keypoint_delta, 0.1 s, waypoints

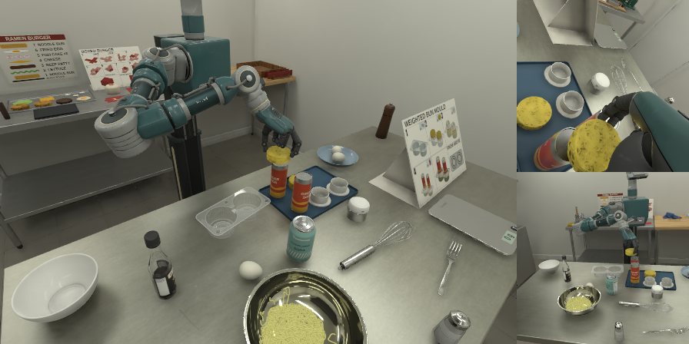R 72 374 693, 1 100 0, 96 -1 -27, 66, tips 15 7 125, 24 88 125, 6 89 125, -10 42 56, -22 41 51. Base. Camera 568, 2 55 84, 100 -3 0

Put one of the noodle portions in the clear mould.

R426519440512500496486500504t501516499i499492500m500491499r500500500l501499501 B500500500
